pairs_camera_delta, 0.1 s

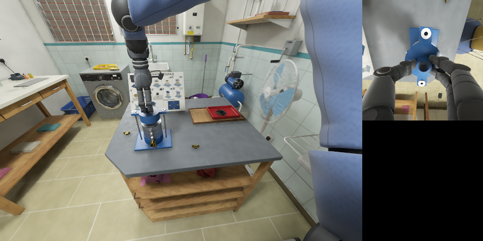R -158 -65 581, 0 82 58, 13 57 -81, 25, tips 0 -24 176, 15 23 178, -15 23 178. Base. Head -12 36. Camera 507, 0 -81 -59

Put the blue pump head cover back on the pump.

position x=+1 y=+1 z=+1 grip=-15 thumb thumb_x=+0 thumb_y=+15 thumb_z=-6 index index_x=+0 index_y=-12 index_z=-4 middle middle_x=+0 middle_y=-11 middle_z=-4 | base forward=+0 left=+0 turn_left=+0.0 | head pan=+0.1 tilt=+0.0
